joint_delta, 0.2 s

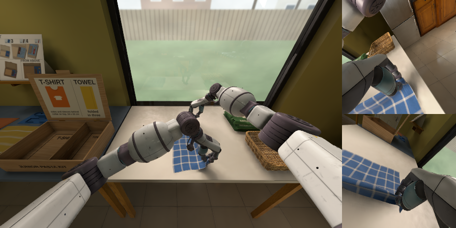R joints 104 26 -72 41 109 -70 -69, 956 -188 55, 1 3 -100, 25 97 3, 0, tips 22 52 151, 30 69 154, 6 65 152. L joints 80 17 -62 106 67 -76 -15, 582 -183 54, -1 1 -100, -2 100 1, 0, tips 21 -52 151, 31 -69 154, 6 -67 153. Torso joints 413. Base. Head 0 35. Camera 232 0 582, 82 0 -57, 0 -100 0

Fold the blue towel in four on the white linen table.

R490500512481506498472500t502519492i500485494m500496498 L500486487486487499501500t503482493i499515494m501505498 B500500500
